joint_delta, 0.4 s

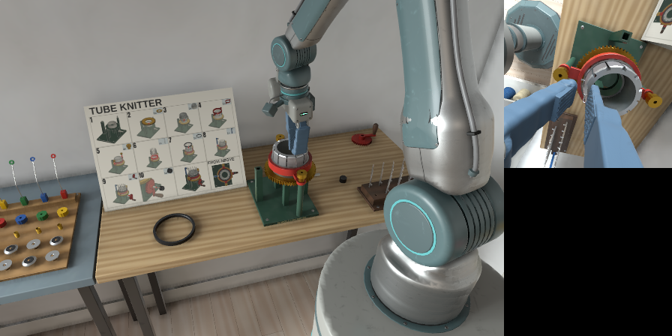R joints -28 18 122 -6 41 106, 422 187 207, 2 -7 -100, 96 28 0, 17. Torso joints 187. Base. Camera -370 258 727, 80 4 -60, 4 -100 -3

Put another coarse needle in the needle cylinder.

R561443500512551426500 B500500500
